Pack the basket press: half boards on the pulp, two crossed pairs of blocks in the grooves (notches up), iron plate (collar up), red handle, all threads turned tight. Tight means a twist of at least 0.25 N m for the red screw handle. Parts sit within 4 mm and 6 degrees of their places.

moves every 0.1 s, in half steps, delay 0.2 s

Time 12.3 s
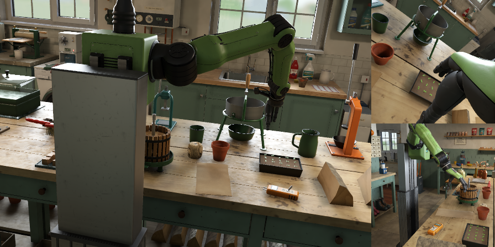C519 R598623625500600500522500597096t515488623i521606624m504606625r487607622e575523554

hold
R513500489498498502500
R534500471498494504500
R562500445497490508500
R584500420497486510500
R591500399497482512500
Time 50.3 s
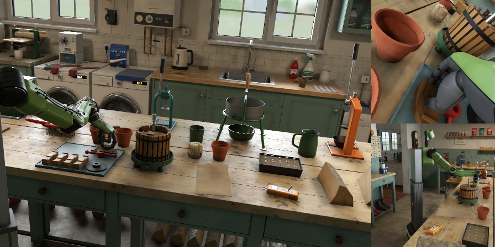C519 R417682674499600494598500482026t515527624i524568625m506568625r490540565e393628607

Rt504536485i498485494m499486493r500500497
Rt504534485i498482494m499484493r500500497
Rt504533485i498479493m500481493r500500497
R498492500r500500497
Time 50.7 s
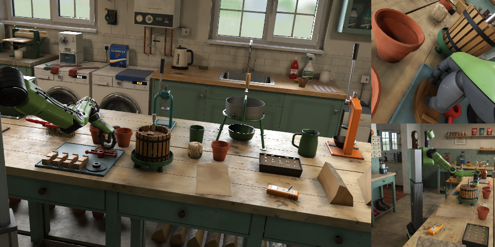C519 R417682674499600493598500482023t515530623i523568625m506568624r490540564e393628607

R498476500r500500497
R500462500500500498500t503532486i497482494m498483493r500501497
R500452500498500498500t503530488i497484495m498485494r500501497
R502442504t503528489i497485495m499486494r500501497
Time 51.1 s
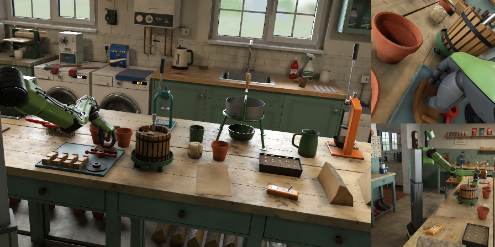C519 R416679674499600493598500482022t515530624i525567625m507567624r490540560e393628607

R507426514502496500500t503526490i497486496m500486495r500501498
R514420525504492502500t503525491m499487495
R518418533506488502500t503524491r500501499
R518432531508486503500i499486496r500501499
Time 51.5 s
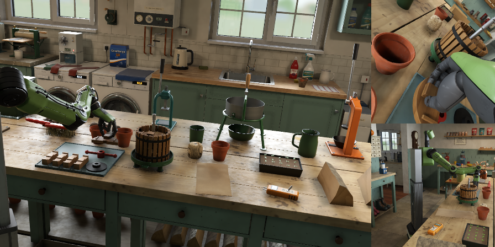C519 R418666676500600494599499484023t515530624i524567625m507567625r490542557e396625608

R514450527506488502500m500488495
R509470515504494502500
R505486508502498500500t502523492i498487496
hold
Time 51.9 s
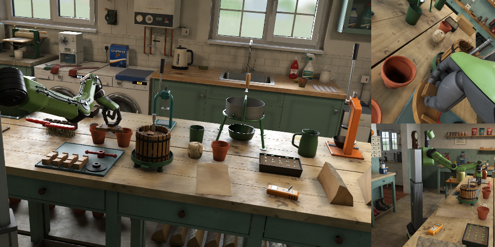C519 R421654682498600498600502492023t515529624i524567625m506567625r490543556e398618611

hold
hold
R498504498
R498516498e500518500
R498534500t502525491i498486496e500536500
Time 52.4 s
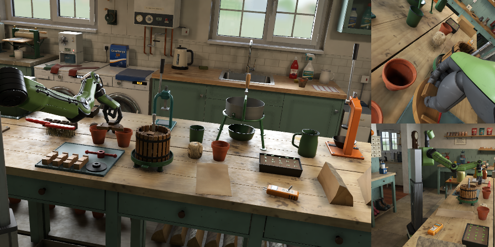C519 R421653682498600499600502493023t515529624i523567625m506567624r490543556e398617611

R500548500e500546500
R500550500e500546498
R500548500e500544498
R500538500e500542500
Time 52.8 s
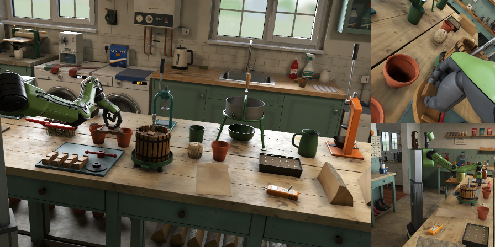C519 R421659682498600499600502493023t515529624i523567625m506567624r490543556e398623611

R500520500e502532502
hold
hold
hold
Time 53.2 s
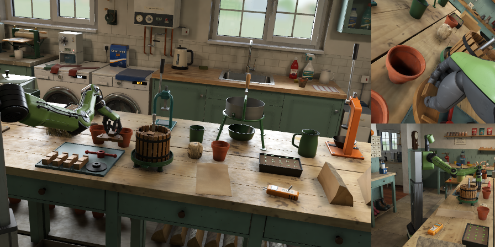C519 R421668682498600499600502493023t515529624i523567625m506567624r490543556e398632611

hold
R500498498
R504488496492494501500
R509472491484486503500
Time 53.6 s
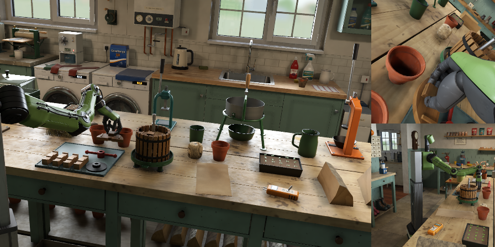C519 R421667682498600499600502493023t515529624i523567625m506567624r490543556e398632611

R519456491480480505500
R529444492482478505500
R550434498490480503500
R569426505498482500500
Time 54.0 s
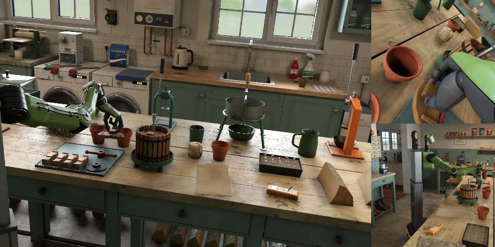C519 R423662681497599490600503501023t515529624i523567625m506567624r490543556e399629612

R589422512508486495500
R601424513516492493500
R607432506519500491500
R610440496519508491500
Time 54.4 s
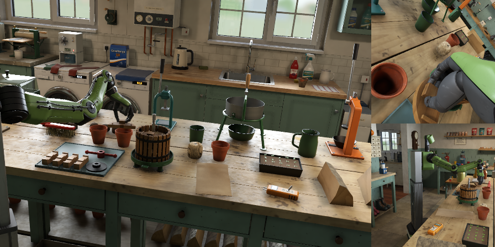C519 R437648682498599487599504514023t515529624i523567625m506567624r490543556e405619613

R613454484520518493500
R614464468520526497500
R607480450514532499500t501525491i499487496
R592494437506534502500
